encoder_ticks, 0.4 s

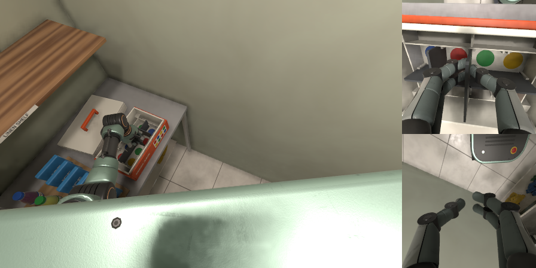R joints -43 0 109 0 -57 -90, 184 -238 853, 15 0 -99, -1 100 0, 12, tips 0 -15 146, 12 14 147, -12 14 147. L joints 15 7 63 10 -73 -34, 505 283 866, 9 -5 -99, -86 50 -10, 0, tips 0 7 145, 12 -7 146, -12 -7 146. Torso joints 945. Base. Camera 114 -6 1686, 44 -4 -90, -10 -100 0
1555,2050,3292,2052,1394,1020,12,0,-15,146,12,14,147,-12,14,147,2219,2124,2762,2161,1217,1657,0,0,7,145,12,-7,146,-12,-7,146,945,0,0,2048

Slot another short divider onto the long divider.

1555,2050,3293,2052,1394,1020,12,0,-15,146,12,14,147,-12,14,147,2214,2126,2766,2164,1217,1656,0,0,-21,126,12,19,130,-12,18,131,945,0,0,2048
